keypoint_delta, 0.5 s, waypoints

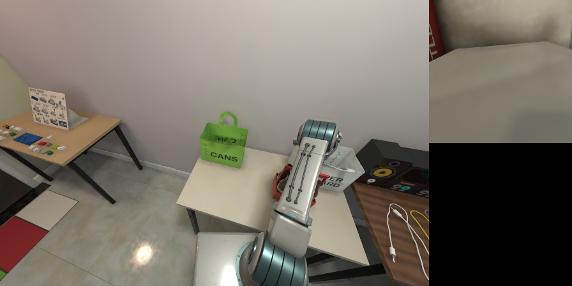R 541 714 564, 0 100 -1, 29 1 96, 43. Base. Head 1 44. Camera 1527, 0 69 72, 100 0 0

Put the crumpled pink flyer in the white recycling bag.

R500503499491501475509501528 B499500500
